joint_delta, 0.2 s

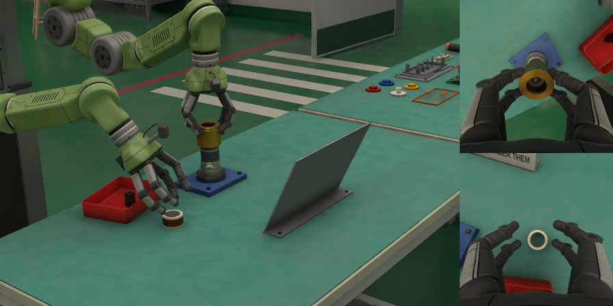R joints -20 -24 62 65 22 -78 112, 569 -23 62, 56 21 -80, 34 -94 0, 55, tips 19 -36 146, 18 35 146, -18 35 146, -18 -36 146. L joints -1 -13 72 59 107 163 160, 493 192 137, 0 0 -100, -60 -80 0, 36, tips 19 26 145, 18 -26 146, -18 -26 145, -18 26 146. Torso joints 733. Base. Camera 1563 -1090 700, -58 74 -35, 79 61 -3

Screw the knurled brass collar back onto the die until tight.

R500500499500493503502501t500500500i500500500m500500500r500499500 L501502491506503496502485t498469486i511545475m511545474r511455474 B500500500
